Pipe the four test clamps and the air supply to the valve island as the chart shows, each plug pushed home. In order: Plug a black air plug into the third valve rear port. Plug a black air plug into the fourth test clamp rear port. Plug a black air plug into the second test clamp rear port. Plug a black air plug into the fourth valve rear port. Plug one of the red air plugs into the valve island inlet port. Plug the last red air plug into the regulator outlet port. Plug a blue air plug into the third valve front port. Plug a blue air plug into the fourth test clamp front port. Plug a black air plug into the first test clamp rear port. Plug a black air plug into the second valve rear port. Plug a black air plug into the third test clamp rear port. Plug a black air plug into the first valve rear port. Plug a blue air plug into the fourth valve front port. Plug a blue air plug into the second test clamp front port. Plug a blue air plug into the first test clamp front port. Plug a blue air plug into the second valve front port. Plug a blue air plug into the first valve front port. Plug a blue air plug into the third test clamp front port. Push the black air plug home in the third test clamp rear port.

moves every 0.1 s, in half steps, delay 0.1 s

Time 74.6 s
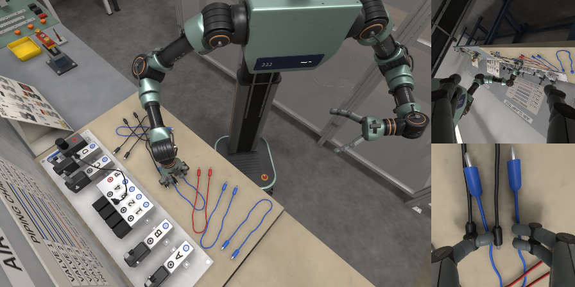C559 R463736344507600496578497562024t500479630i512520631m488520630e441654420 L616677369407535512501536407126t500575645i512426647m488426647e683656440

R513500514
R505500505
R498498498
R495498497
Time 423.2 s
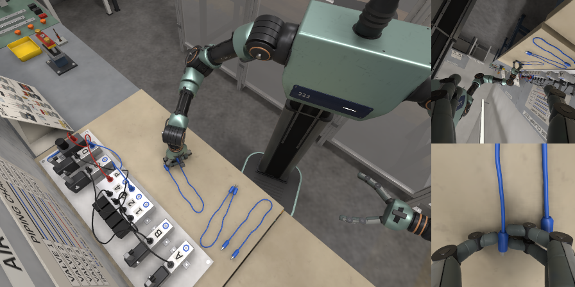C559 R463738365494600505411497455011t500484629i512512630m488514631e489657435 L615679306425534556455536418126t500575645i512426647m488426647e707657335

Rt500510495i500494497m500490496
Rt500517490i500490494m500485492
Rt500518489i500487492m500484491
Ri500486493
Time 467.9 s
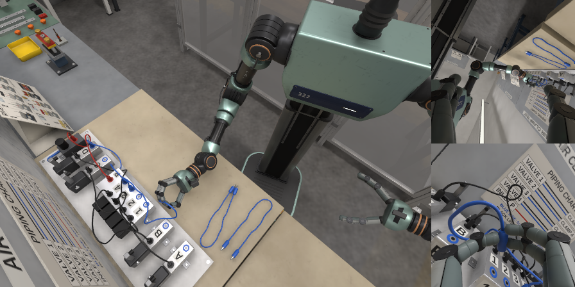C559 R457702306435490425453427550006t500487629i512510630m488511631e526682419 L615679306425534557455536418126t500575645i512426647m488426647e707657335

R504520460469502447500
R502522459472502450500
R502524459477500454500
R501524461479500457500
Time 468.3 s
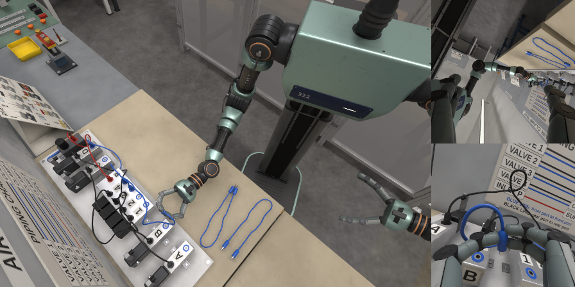C559 R458707297432500427432462563006t500487629i512510630m488511631e529684410 L615679306425534556455536418126t500575645i512426647m488426647e707657335

R500524467483500465500
R500514480490500480500
hold
hold
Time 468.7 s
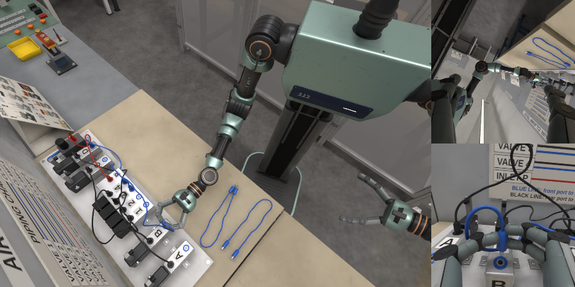C559 R458711290433508427426488566006t500487629i512510630m488511631e529685403 L615679305425534557455536418126t500575645i512426647m488426647e707657335

R498498502
R498500502
R499502504498500500500
R499506504494502503500
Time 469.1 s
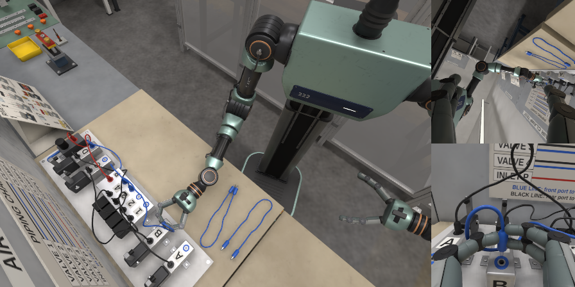C559 R458712290433508427426488566006t500487629i512510630m488511631e529685403 L615679306425534557455536418126t500575645i512426647m488426647e707657335

R499508506491502504500
R501508504491500504500
R501508504
R500508502
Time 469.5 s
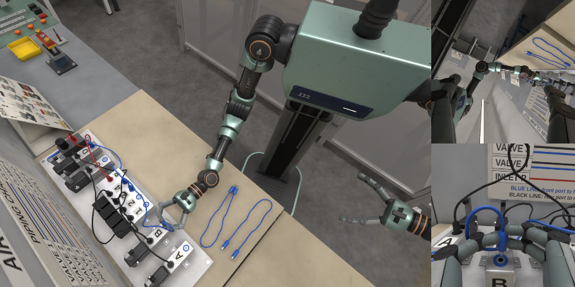C559 R458713291432503427427489567006t500487629i512510630m488511631e529685402 L615679306425534557455536418126t500575645i512426647m488426647e707657335

R500510502
R500510502
R500510502
R500510502
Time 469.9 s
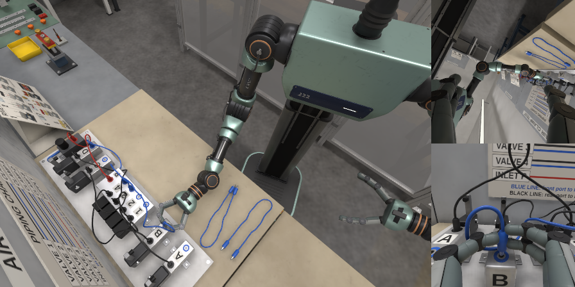C559 R458715291432502427427490567006t500487629i512510630m488511631e529685401 L615679306425534557455536418126t500575645i512426647m488426647e707657335

R500510502
R501512504t500514492i500488494
R501516504t500515490i500487493m500485491
R501518504t500517489i500485492m500483490
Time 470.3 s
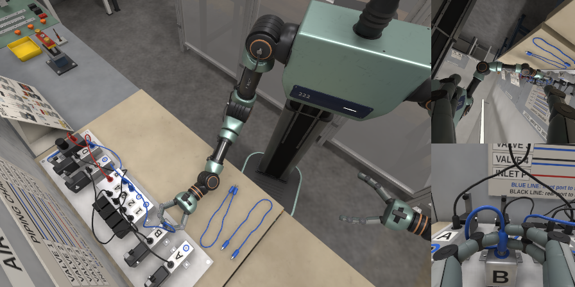C559 R458717291432501427427490567006t500487629i512510630m488511631e529685400 L615679306425534557455536418126t500575645i512426647m488426647e707657335

R501518506t500518488i500485491m500482489
R501522506
R502526508
R504530507
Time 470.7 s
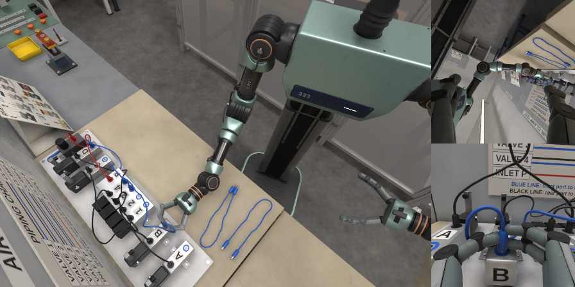C559 R458718291432500427427490568006t500488629i512510630m488511631e529685398 L615679306425534556455536418126t500575645i512426647m488426647e707657335

R504534509
R504538509
R504540511
R506538511
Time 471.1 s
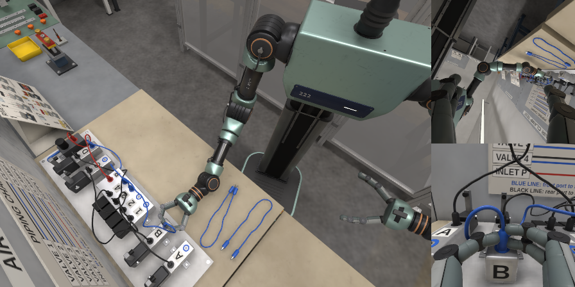C559 R458719291432500427427490568006t500488629i512511630m488511631e529685398 L615679306425534556455536418126t500575645i512426647m488426647e707657335

R506544511
R507548513
R507552515
R493504497500500500500 L493500497
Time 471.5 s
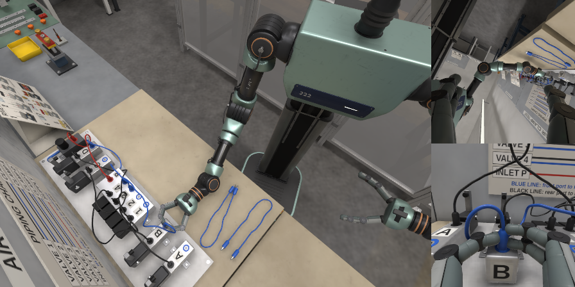C559 R459719291432499427427490568006t500488629i512511631m488511632e528685397 L616679306425534556455536418126t500575645i512426647m488426647e707657335

hold
R496506499
hold
hold
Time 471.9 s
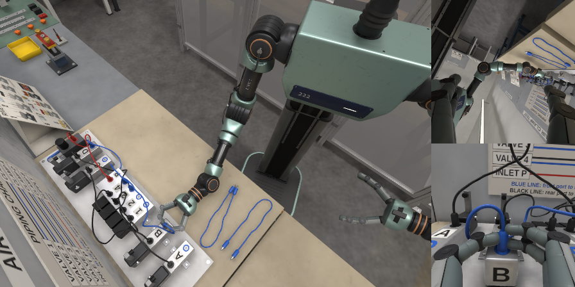C559 R458719290432499427427490568006t500488628i512511631m488511631e529685397 L615679306425534557455536418126t500575645i512426647m488426647e707657335

hold
R498500500
hold
hold
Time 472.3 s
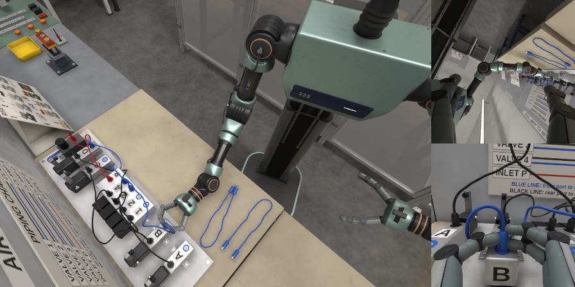C559 R458719290432499427427490568006t500488628i512511631m488511631e529685397 L615679306425534557455536418126t500575645i512426647m488426647e707657335

hold
hold
R500498502
hold
hold
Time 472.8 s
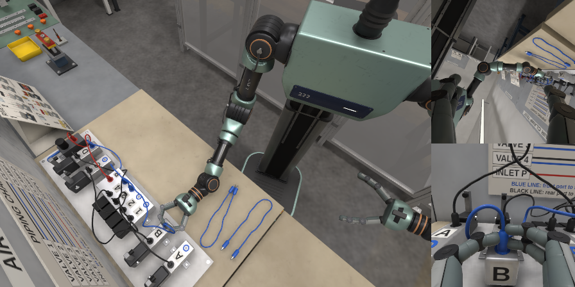C559 R458719290432499427427490568006t500488628i512511631m488511631e529685397 L615679306425534557455536418126t500575645i512426647m488426647e707657335

hold
R500498502
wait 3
Ri500484490
Rt500512493i500490494m500488493
Rt500500498i500501498m500500497
Rt500492501i500509500m500508500
Rt500491501i500510500m500509500
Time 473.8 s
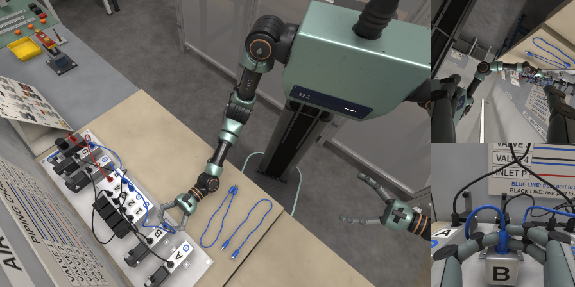C559 R458719290432499427427490568008t500487628i512512630m488512631e529685398 L615679306425534557455536418126t500575645i512426647m488426647e707657335

Rt500491501i500509500m500509500
Rt500493501i500504500m500504500
Ri500501500
Ri500499500
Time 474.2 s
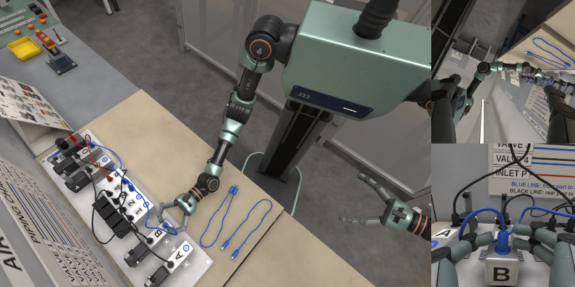C559 R458719290432499427427490568027t500477629i512521630m488521631e529685398 L615679306425534557455536418126t500575645i512426647m488426647e707657335

Rm500499500
Rt500500501
Rt500501500
Rt500502500
R501498504t500502500
R514502518t500502500
R527502533t500502500
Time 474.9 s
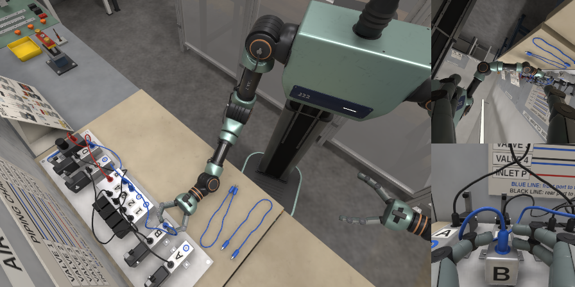C559 R458719291432499427427490568025t500478630i512520630m488520631e529685398 L615679306425534557455536418126t500575645i512426647m488426647e707657335

R545490550
R557472562
R565462571
R565456571
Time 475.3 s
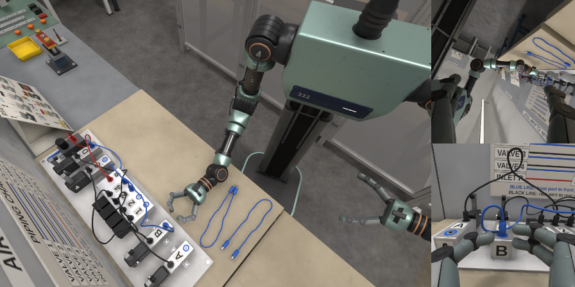C559 R468716301432499427427490568024t500479630i512520630m488520631e536685409 L615679306425534557455536418126t500575645i512426647m488426647e707657335

R554462559505494505500
R540472539510488510500
R522486516517482515500
R513494502523476522500
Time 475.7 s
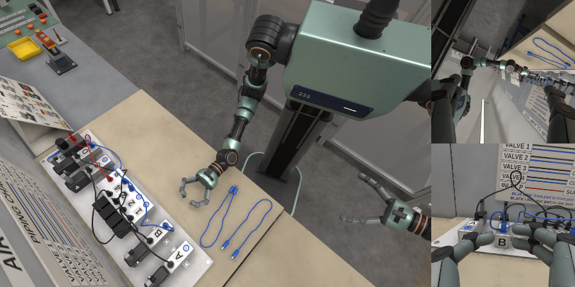C559 R479709312436500423424483563024t500479630i512520630m488520631e545682424 L615679306425534557455536418126t500575645i512426647m488426647e707657335

R507496495528470527500
R507498495533466532500
R505498495536466536500
R505498493538466539500
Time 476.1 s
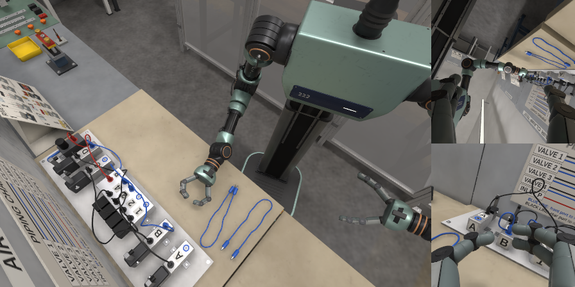C559 R482709310453507412420455539024t500479630i512520630m488520631e538679431 L615679306425534557455536418126t500575645i512426647m488426647e707657335

R505498493536466540500
R505498493536466540500
R502498491534466540500
R502498491532468537500
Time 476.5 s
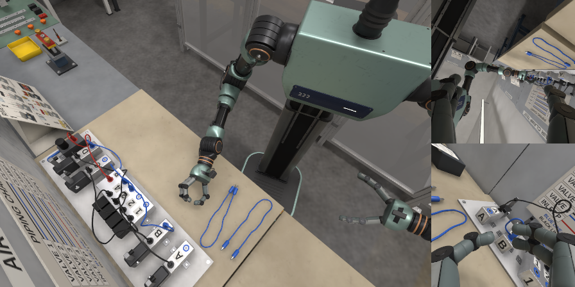C559 R483710308472521406432427504024t500479630i512520630m488520631e526676435 L615679306425534557455536418126t500575645i512426647m488426647e707657335

R504498489532468537500
R504500487535468542500
R506500487537470544500
R506502487539472545500
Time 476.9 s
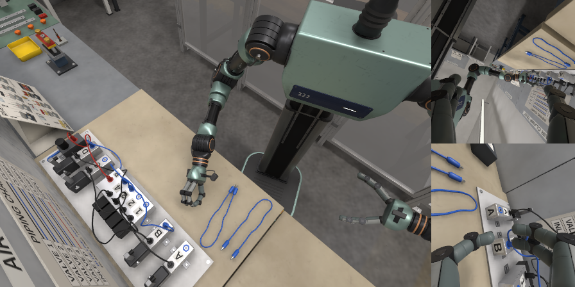C559 R484710306485537408459413472024t500479630i512520630m488520631e516674435 L615679306425535557455536418126t500575645i512426647m488426647e707657335

R505502485539474543500
R506504480543476541500
R506506480546476538500
R508508478552478535500
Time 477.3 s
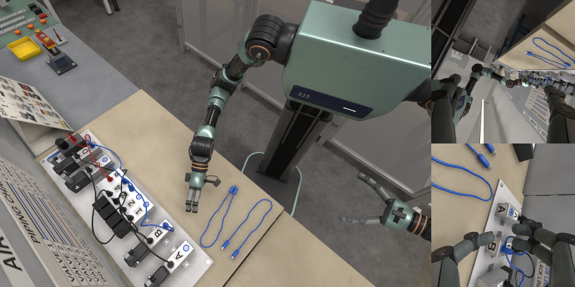C559 R485712302486558420493419442024t500479630i512520630m488520631e514676427 L615679306425535556455536418126t500575645i512426647m488426647e707657335

R508512478554478528500
R506512478557478521500
R507514482560478513500
R507512484560480505500
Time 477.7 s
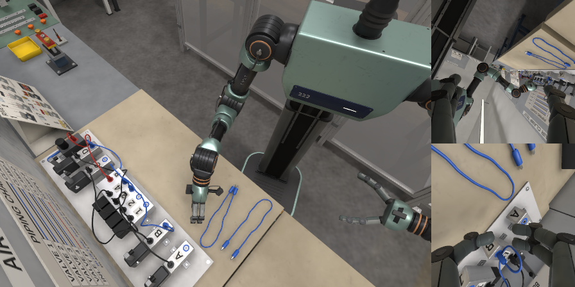C559 R486715298484582445519448417024t500479630i512520630m488520631e521683406 L615679306425535557455536418126t500575645i512426647m488426647e707657335

R506510487557482499500
R504508489552482494500
R503508493545486491500
R501506496539488492500
